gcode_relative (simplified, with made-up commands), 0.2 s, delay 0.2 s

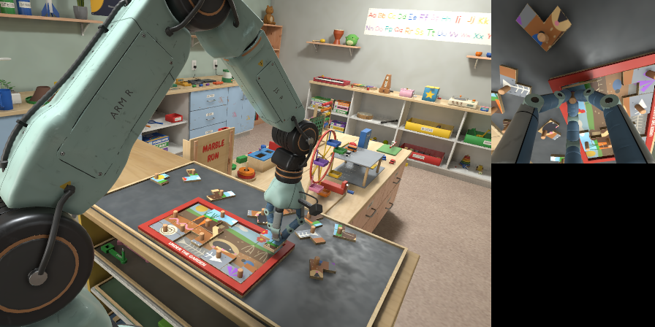R -93 -492 63, 1 0 -100, 71 71 0, 6, tips 0 -12 145, 10 5 145, -9 5 145. Base. Camera -388 97 511, 53 -76 -39, -80 -60 8

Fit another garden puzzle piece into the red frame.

G91 G1 X0.0 Y0.0 Z0.0 A0.0 B0.0 C0.0 S0.0
